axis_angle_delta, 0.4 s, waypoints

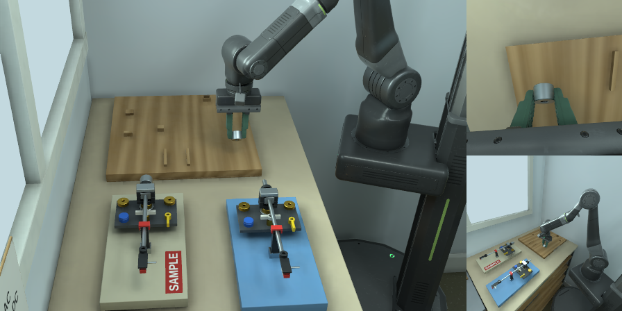R 438 232 94, 0 1 -100, 94 34 0, 26. Base. Camera 162 1512 888, 18 -81 -55, -97 -24 4

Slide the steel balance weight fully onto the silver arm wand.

position: -6.4 10.0 2.0; rotation: 0.94 0.34 -0.01 27.8; gripper: 0.0
base: 0.0 0.0 0.0
